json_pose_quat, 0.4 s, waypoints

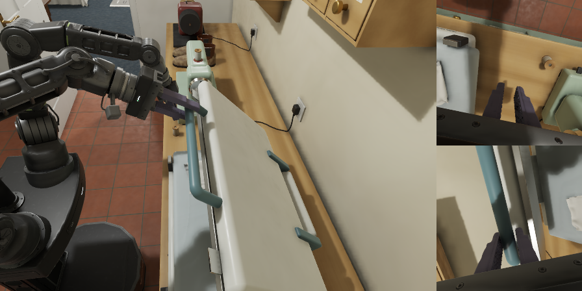R 592 -47 437, 89 -1 -46, -46 0 -89, 24. L 541 239 204, 25 -1 -97, 1 100 0, 20. Camera 573 -557 831, 13 70 -71, 99 -13 5
{"right": {"position": [0.592, -0.047, 0.437], "rotation": [0.365, -0.603, 0.607, -0.368], "gripper": 0.024}, "left": {"position": [0.541, 0.239, 0.204], "rotation": [0.124, 0.006, 0.992, -0.003], "gripper": 0.020}}

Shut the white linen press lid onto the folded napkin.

{"right": {"position": [0.534, -0.046, 0.358], "rotation": [0.331, -0.621, 0.627, -0.334]}, "left": {"position": [0.542, 0.240, 0.204]}}
